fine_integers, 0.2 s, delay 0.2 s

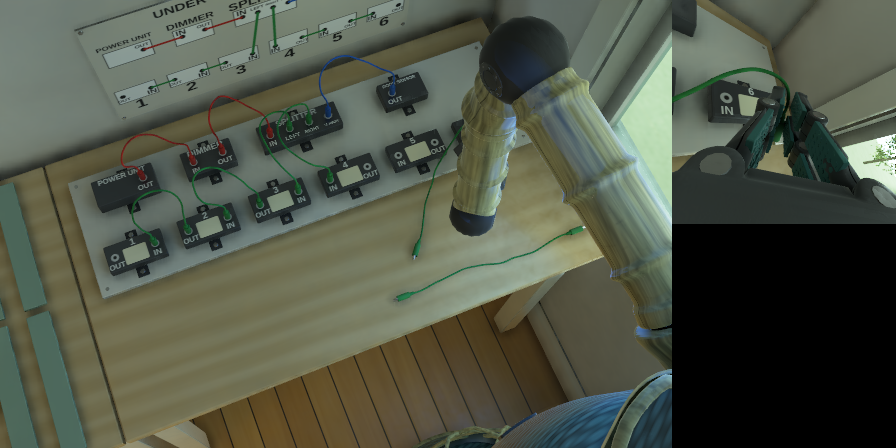R 690 -385 101, 60 -71 -35, -54 -69 47, 11. Camera 224 287 1571, 30 -19 -94, -53 -85 0
69047,-38460,10083,20836,-3581,11189,1064

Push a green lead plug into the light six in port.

72302,-36393,9982,18558,-6082,17205,0
